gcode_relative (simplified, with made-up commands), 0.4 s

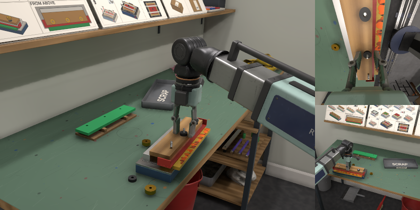R 573 -174 83, 0 0 -100, -100 -8 0, 34. Base. Camera 235 565 469, 47 -81 -36, -86 -51 3

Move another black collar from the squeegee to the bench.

G91 G1 X0.0 Y0.0 Z0.0 A0.0 B0.0 C0.0 S16.1
